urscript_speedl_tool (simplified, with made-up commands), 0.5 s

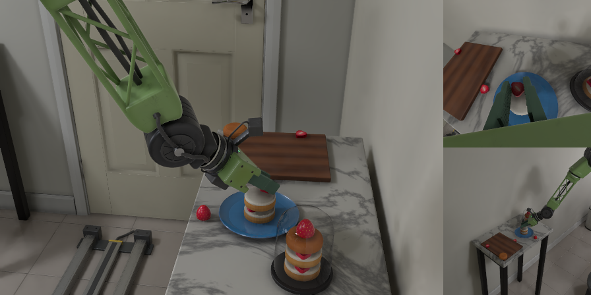R 87 537 792, 69 64 32, 42 0 -91, 24. Base. Camera 604, 0 50 87, 100 1 0

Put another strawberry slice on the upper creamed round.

speedl(in_tool([-0.005, 0.000, 0.003, 0.00, 0.00, 0.00]), a=5)
rq_move(174)
set_base([0.000, 0.000, 0.000])
